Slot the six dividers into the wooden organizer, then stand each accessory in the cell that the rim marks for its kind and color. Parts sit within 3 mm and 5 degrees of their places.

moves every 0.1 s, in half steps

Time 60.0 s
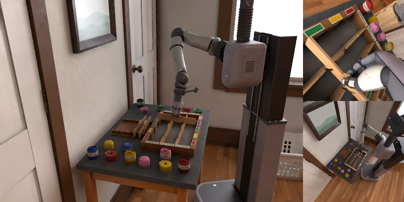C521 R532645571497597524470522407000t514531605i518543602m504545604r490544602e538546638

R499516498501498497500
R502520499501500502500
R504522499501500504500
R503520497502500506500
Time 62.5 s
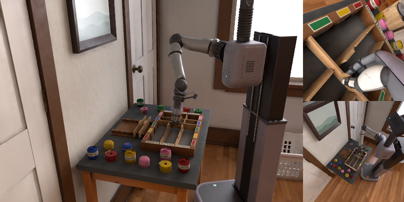C521 R532654571499597523471522407000t514531605i518543602m504545604r490544602e535555637

R501506497498500494500
R499510498497500492500
R500510500497500492500
R500510500501500496500
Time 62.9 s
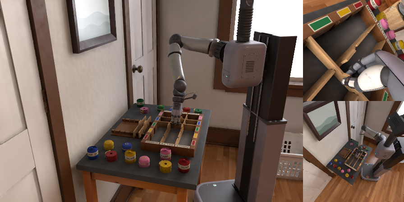C521 R532656571503597522471522407000t514531605i518543602m504545604r490544602e535555636

R500508500
R501508497501500502500
R501508497501500504500
R499506498
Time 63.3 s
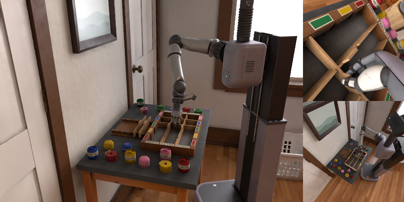C521 R532657571503597523471522407000t514531605i518542602m504545604r490544602e534556636

hold
R500504500
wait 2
Rt501509498i500497499m500501501r500501500
R500502500t500499500i500499500m500499500r500499500
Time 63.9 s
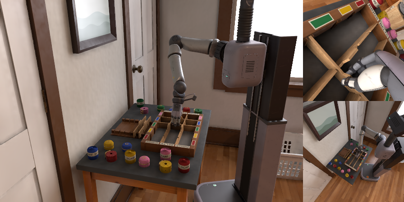C521 R532657571502597523471522407001t514530606i518543602m504545604r490544601e534557636

R500500500t500499500i500501500m500501500r500502500
R500496500t500498500i500503500m500503500r500503500
R502482499t500497499i500504500m500505500r500505500
R502466499i500504500r500504500
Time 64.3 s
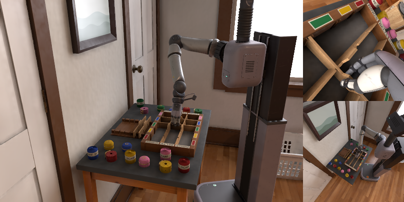C521 R532656571502597523471522407007t514527605i518546602m504548604r490548601e534556636

R502442499t500496499i500504501m500504500r500505500
R494426500500502500500t499498499i500504502r500504500
R460432499496512501500i500503503m500503501
R420450502493528505500t499501500i500502502r500502501
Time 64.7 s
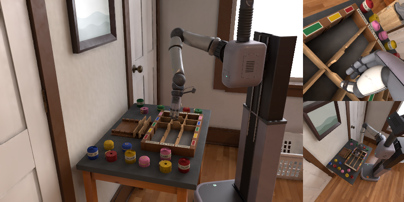C521 R529646571502598522468521408014t513525604i518551604m504552605r490552601e537546637

R391474502487550506500i500502501
R379490504482570510500
R381500505481582511500
R384502509479588514500
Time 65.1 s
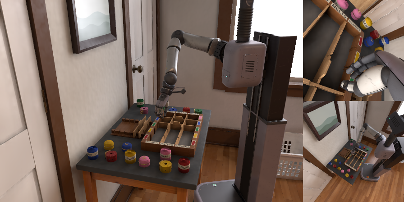C521 R510644572504599512435511425014t513526605i518552605m504552605r490553602e538550641

R391502508483592512500
R397502508485592512500
R406502510491594510500
R415502511492594507500
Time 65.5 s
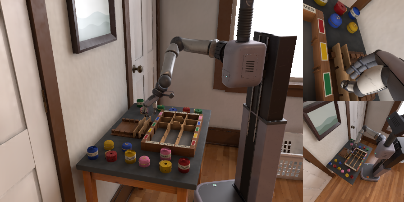C521 R493644573502600503406503467014t513526605i518552605m504552605r490553602e537559641

R424502512496594506500
R430502512498592505500
R442502510499580504500
R456502507501566502500
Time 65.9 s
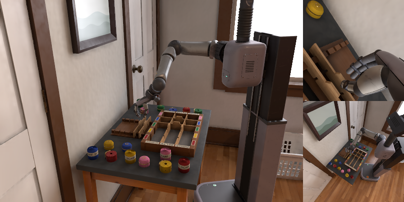C521 R481645575501600500401501516014t513526605i518552605m504552605r490553602e533563633

R474500505501542502500
R488500502
hold
hold
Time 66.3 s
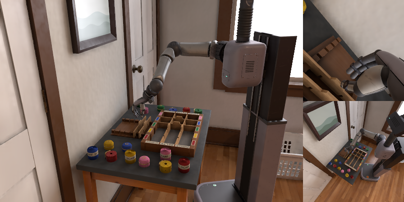C521 R479645576500600500404500529014t513526605i518552605m504552605r490553602e531565629

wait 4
R501498497
hold
hold
R504514499
R504530499498498501500
R504548499
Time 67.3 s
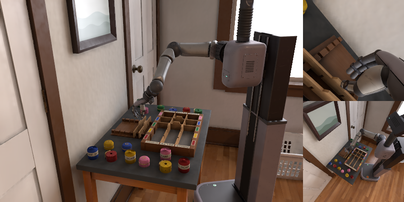C521 R479647575500600500404500529014t513526605i518552605m504552605r490553602e531565628

R504554499
R504550499
R502540499
R502524499
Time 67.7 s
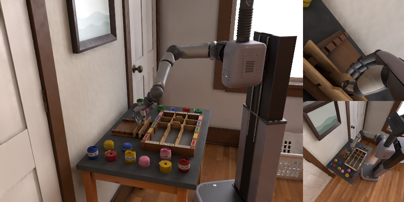C521 R479656575500600500404500528014t513526605i518552605m504552605r490553602e530570626

hold
hold
hold
hold
Rt501512498i499487495m500493500r500493500
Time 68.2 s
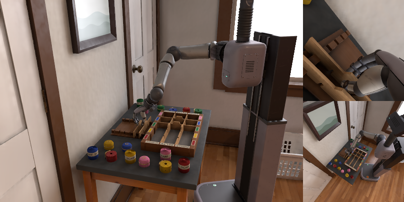C521 R479657576500600500404500528014t513526605i518552605m504552605r490553602e530571626

hold
Ri500488496
Rt501511498i500489496
Rt502517495i500488494
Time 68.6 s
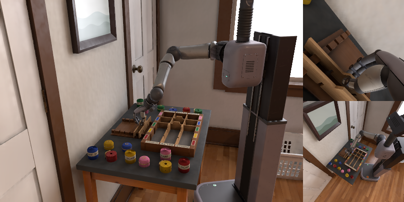C521 R479657576500600500404500528001t513531605i518544603m504546605r490546602e530571626

Ri498487493m499499499
hold
hold
Rt500517494
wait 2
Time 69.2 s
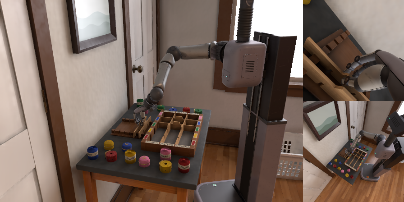C521 R479657576500600500404500528001t515531606i523542602m503545605r490546602e530571626

R501484497
R501468497e501488510
R501440497500500500500e505470521
R502422499e507460525
